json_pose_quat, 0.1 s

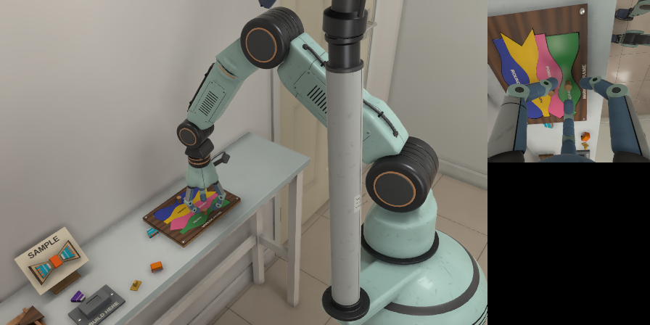R 446 213 51, 0 1 -100, -93 37 1, 40, tips 0 -28 147, 24 14 146, -24 14 147. Base. Camera -444 655 927, 67 -44 -60, -58 -81 -5
{"arm": {"position": [0.446, 0.213, 0.051], "rotation": [0.000, -0.562, 0.827, 0.005], "gripper": 0.040, "thumb": [0.000, -0.028, 0.147], "index": [0.024, 0.014, 0.146], "middle": [-0.024, 0.014, 0.147]}, "base": [0.000, 0.000, 0.000]}

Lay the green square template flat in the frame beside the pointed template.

{"arm": {"position": [0.436, 0.211, 0.087], "index": [0.025, 0.015, 0.146], "middle": [-0.025, 0.014, 0.147]}}
